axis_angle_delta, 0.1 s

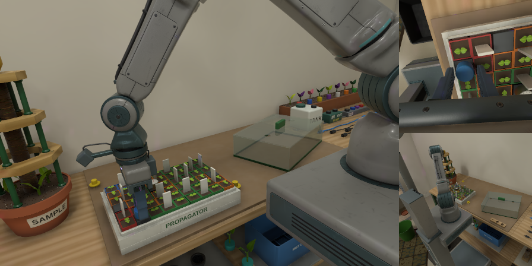R 340 426 869, 1 0 -100, 100 -8 1, 36. Camera -148 527 1206, 83 -45 -34, -50 -86 -7

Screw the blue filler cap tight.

position: 0.0 0.0 0.0; rotation: -0.01 -0.01 1.00 29.0
